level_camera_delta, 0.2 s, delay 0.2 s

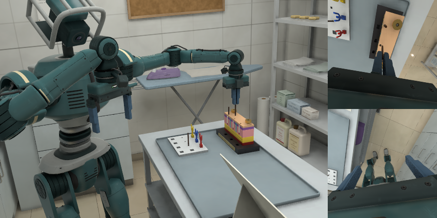R -167 344 898, 0 100 0, -65 0 -76, 110. L 301 512 1500, 0 100 0, 97 0 25, 4. Base. Camera 1573, -2 33 94, 100 6 0

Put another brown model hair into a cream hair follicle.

L495506495500501500496 B500500500
